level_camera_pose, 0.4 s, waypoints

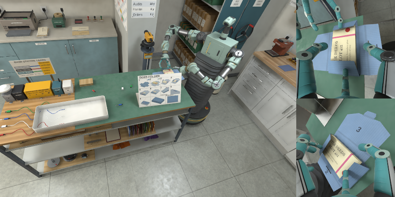R 300 1071 1456, 7 72 -69, -37 66 65, 125, tips 0 -95 138, 39 23 147, -62 36 147. L 426 1074 1387, -48 71 52, 73 -1 68, 99, tips 0 58 146, 51 -29 146, -49 -29 147. Base. Camera 1162, 7 74 66, 100 -10 0
R575768614507572431463566565125t500500500i500500500m500500500 L607769597452571552573499568099t500500500i500500500m500500500 B500500500

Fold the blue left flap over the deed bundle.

R576772611508578438460559570125t500499500m500499500 L608772599447566554577511563100i499500500m499500500
